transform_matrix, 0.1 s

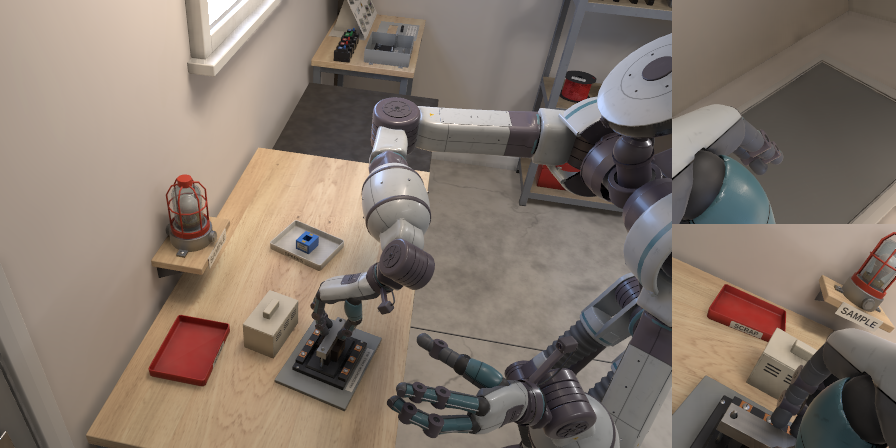R 731 68 984, 9 3 -100, 84 -54 6, 19, tips 22 38 153, 30 76 155, 6 77 154. L 679 424 1289, 83 -53 17, -48 -84 -27, 119, tips 21 13 152, 30 -130 154, 6 -130 154. Camera 907 928 1952, -15 -78 -61, -99 15 5
right matrix: 0.540 0.837 0.091 0.731 0.838 -0.544 0.031 0.068 0.075 0.059 -0.995 0.984; gripper: 0.019; thumb: 0.022 0.038 0.153; index: 0.030 0.076 0.155; middle: 0.006 0.077 0.154
left matrix: -0.288 -0.476 0.831 0.679 -0.141 -0.837 -0.529 0.424 0.947 -0.269 0.174 1.289; gripper: 0.119; thumb: 0.021 0.013 0.152; index: 0.030 -0.130 0.154; middle: 0.006 -0.130 0.154

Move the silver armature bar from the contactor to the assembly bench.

right matrix: 0.543 0.834 0.095 0.734 0.835 -0.548 0.041 0.072 0.086 0.057 -0.995 0.974; gripper: 0.016; thumb: 0.022 0.041 0.153; index: 0.030 0.075 0.155; middle: 0.006 0.077 0.155
left matrix: -0.290 -0.476 0.830 0.678 -0.141 -0.837 -0.529 0.423 0.947 -0.271 0.175 1.291
